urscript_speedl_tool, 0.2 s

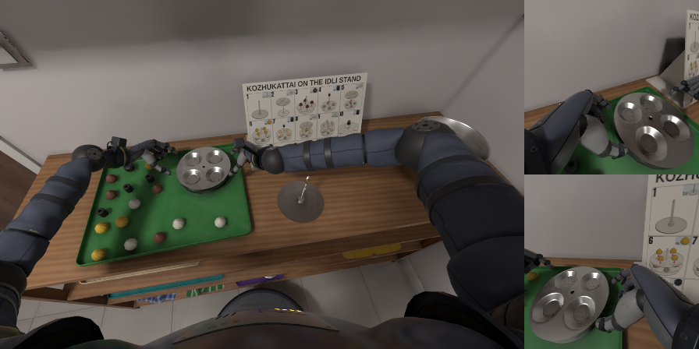R -101 567 449, -64 77 0, 1 0 100, 52, tips 15 1 125, 15 92 126, 6 44 74, -10 41 66, -21 39 60. L -314 566 453, 64 77 -1, -1 0 -100, 52, tips 15 -1 124, 15 -92 126, 6 -44 74, -10 -40 66, -21 -39 60. Base. Head -3 55. Camera 641, 0 82 57, 100 0 0

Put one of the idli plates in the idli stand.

speedl(in_tool([-0.032, -0.001, 0.058, 0.00, 0.00, 0.00]), a=5) # right
rq_move(118) # right
set_thumb([0.000, 0.000, 0.000]) # right
set_index([0.000, 0.000, 0.000]) # right
set_middle([0.000, 0.000, 0.000]) # right
set_ring([0.000, 0.000, 0.000]) # right
set_little([0.000, 0.000, 0.000]) # right
speedl(in_tool([-0.032, 0.000, 0.056, 0.00, 0.00, 0.00]), a=5) # left
rq_move(119) # left
set_thumb([0.000, 0.000, 0.000]) # left
set_index([0.000, 0.000, 0.000]) # left
set_middle([0.000, 0.000, 0.000]) # left
set_ring([0.000, 0.000, 0.000]) # left
set_little([0.000, 0.000, 0.000]) # left
set_base([0.000, 0.000, 0.00])
set_head([0.00, 0.00])
